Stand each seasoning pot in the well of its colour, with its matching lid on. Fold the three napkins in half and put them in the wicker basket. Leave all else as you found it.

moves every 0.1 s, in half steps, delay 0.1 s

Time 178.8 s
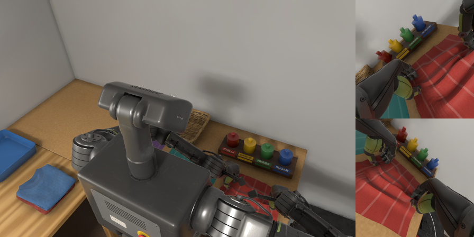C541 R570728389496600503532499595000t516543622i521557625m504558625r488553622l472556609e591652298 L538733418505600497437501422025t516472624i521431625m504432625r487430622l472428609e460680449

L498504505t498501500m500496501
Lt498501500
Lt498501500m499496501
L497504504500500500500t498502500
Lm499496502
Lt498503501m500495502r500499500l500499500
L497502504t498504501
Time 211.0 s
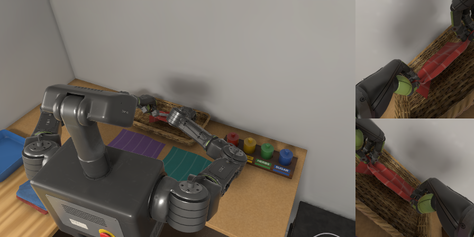C541 R493722496505598520531480593000t516543622i521558625m504558625r488553622l472556609e532680403 L454724521515597518439523424000t517459623i522446626m504448624r487453622l472451610e370664454

R495520487491500505500 L494514485491500505500
R496518488493500504500 L495514487491500505500
R496516488493500504500 L496512488493500504500e505496502
R497510490495500503500 L498508492495500503500e505494502
R499504494496500502500 L499504494e506496503
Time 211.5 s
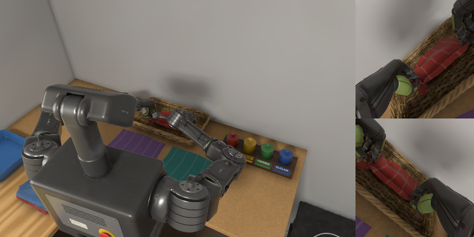C541 R491728493500599512532488594000t516543622i521558625m504558625r488553622l472556609e531682402 L453728518511599510438515423000t517459623i522446626m504448624r487453622l472451610e370664454

R500502496
hold
hold
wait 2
R502492499e502490504 L501492497
R503484501 L501484497
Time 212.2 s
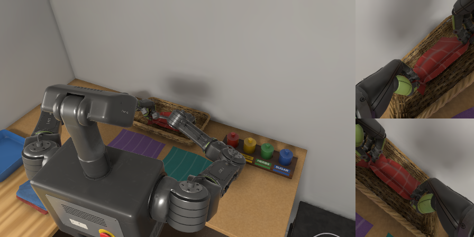C541 R491729492500599511532490594000t516543622i521558625m504558625r488553622l472556609e531683402 L452729518511599509438514423000t517459623i522446626m504448624r487453622l472451610e370663454

R505472502 L502472499
R506462503 L502462499
R506452506502500499500 L502454499
R506446506 L504448498498502501500
R506444506502500499500 L502444499
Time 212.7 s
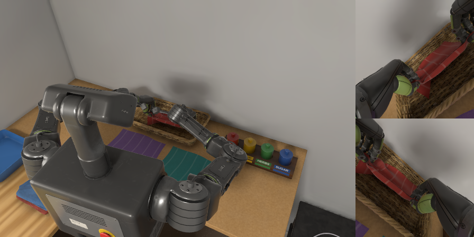C541 R492721494500599512532489594000t516543622i521558625m504558625r488553622l472556609e532679404 L452722518511599509438514423000t517459623i522446626m504448624r487453622l472451610e369660454

R506444506 L501446497
R503444501 L499448494
R500444496500502500500e503472510 L497446490498500501500
R498444492e503470510 L495448487
R495446487e504474507 L495448482498500501500
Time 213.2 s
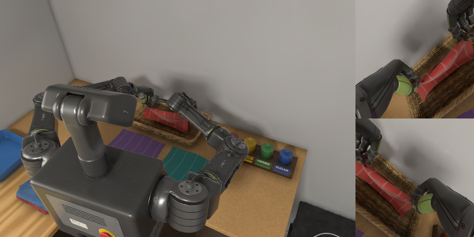C541 R493706495501599512532488594000t516543622i521558625m504558625r488553622l472556609e533672406 L452708518510599508437513423000t517459623i522446626m504448624r487453622l472451610e367653455

R493446483498500501500e504474507 L491450480496500502500
R492448481 L491452478
R489454474498500501500 L487462471498500501500
R484462466 L482472462496500502500
R480478458498500501500 L478484455e471484488
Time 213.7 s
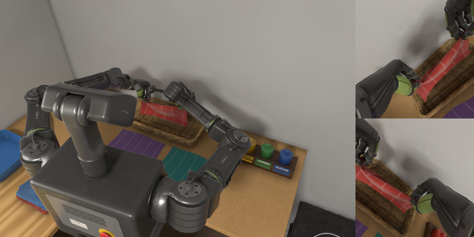C541 R490693491500599511532489594000t516543622i521558625m504558625r488553622l472556609e534665408 L449696512509599506437511423000t517459623i522446626m504448624r487453622l472451610e362648453

R477490453 L477494453e469490485
R476502451498500501500 L477504453498500501500
R477510453 L479512457
R482524462498500501500 L485526467
R489536474 L491538480
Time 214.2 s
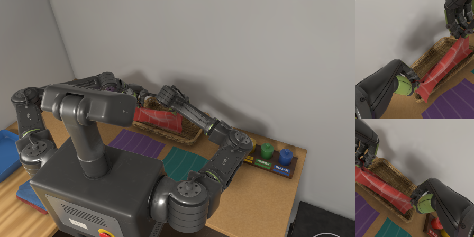C541 R484691479500599510532490594000t516543622i521558625m504558625r488553622l472556609e535667406 L443695501509600505438509422000t517459623i522446626m504448624r487453622l472451610e353647449

R494542485 L496542488
R498538492 L499536494
R500528496 L500524496
R501516497 L500514496
R501506497 L501506497
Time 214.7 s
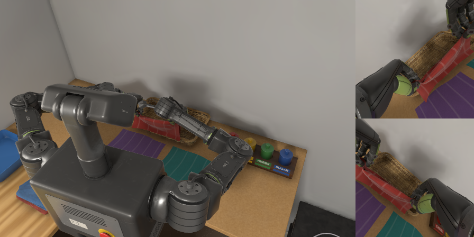C541 R482701476499600510532491594000t516543622i521558625m504558625r488553622l472556609e535673404 L441705498509600504437509422000t517459623i522446626m504448624r487453622l472451610e351651447

hold
hold
hold
hold
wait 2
R500492496 L502492495
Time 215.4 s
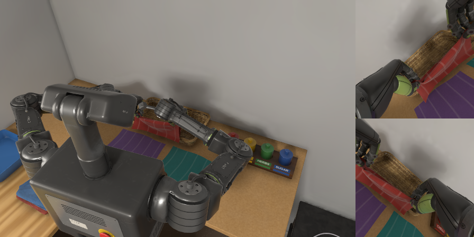C541 R482702476499600510532491594000t516543622i521558625m504558625r488553622l472556609e535674404 L441706498509600504437509422000t517459623i522446626m504448624r487453622l472451610e351651447

R499488494498500501500 L501488493499500503500
R497480490 L497478490
R495472487496500502500 L495472487496500502500
R492468481495498503500e502480508 L492468481496500502500
R490468476495498503500 L490468476495500503500
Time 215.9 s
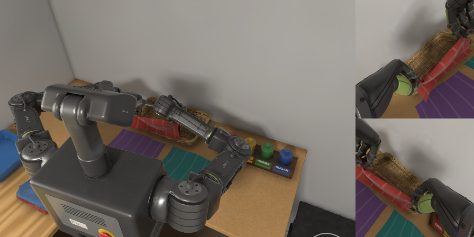C541 R481698474499600508532493594000t516543622i521558625m504558625r488553622l472556609e535672405 L441703496507600503437507422000t517459623i522446626m504448624r487453622l472451610e350650447

R486478469495500503500 L487476471495500503500e487482493
R482488462495500503500 L484486466495500503500
R482500462495500503500 L483498464495500503500
R484508466495500503500 L484506466496500505500
R490522476496500502500 L489520474
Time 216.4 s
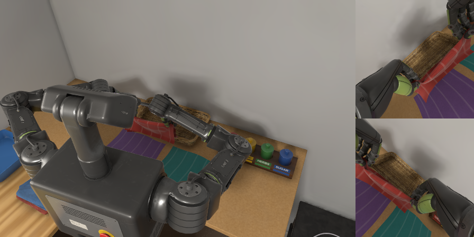C541 R476694465496600503532499595000t516543622i521558625m504558625r488553622l472556609e535671406 L436698488504600498437501422000t517459623i522446626m504448624r487453622l472451610e346646444

R497534490 L496530488498500501500
R505536502 L504534503
R511532512 L509532513
R515522524 L517520523
R519512531 L520508530
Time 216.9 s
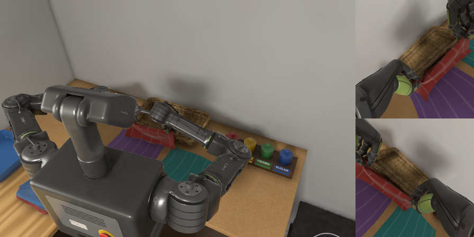C541 R476702465495600501532500595000t516543622i521558625m504558625r488553622l472556609e535675404 L435706487504600497437500422000t517459623i522446626m504448624r487453622l472451610e346649444

R521506534 L521502534
R522504533e503490501 L520502533
R519502531e501490502 L518502529
R516502526e499494503 L516502526
R511502517 L511502517
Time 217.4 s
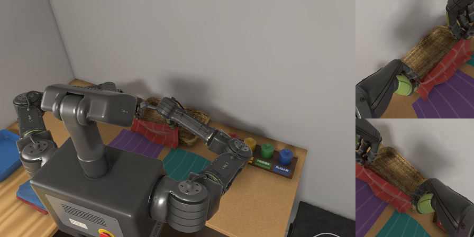C541 R482705475495600501532500595000t516543622i521558625m504558625r488553622l472556609e535674404 L441708497504600497437500422000t517459623i522446626m504448624r487453622l472451610e353650449

R506500508 L507498510
R504496503
hold
hold
hold
hold
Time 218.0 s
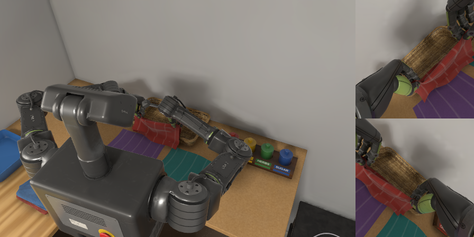C541 R483706477495600502532500595000t516543622i521558625m504558625r488553622l472556609e535674404 L442709499504600497437500422000t517459623i522446626m504448624r487453622l472451610e355651450

hold
R502500499 L502500499
R504504503 L504502503
R506510506 L506506508
R508514511 L508510511
R510516515 L510514515
R511518517 L511516517
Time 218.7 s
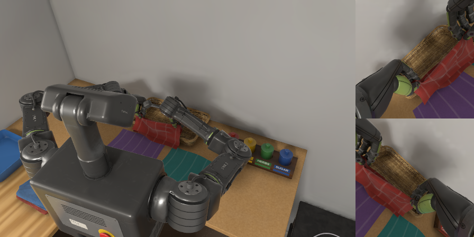C541 R484708479495600501532500595000t516543622i521558625m504558625r488553622l472556609e535674404 L443711501504600497437500422000t517459623i522446626m504448624r487453622l472451610e357652451

R514520518 L511518517
R514520518 L511518517
R512518518 L511516517502498499500
R512516518 L511514517
R515516519502500499500 L512514518
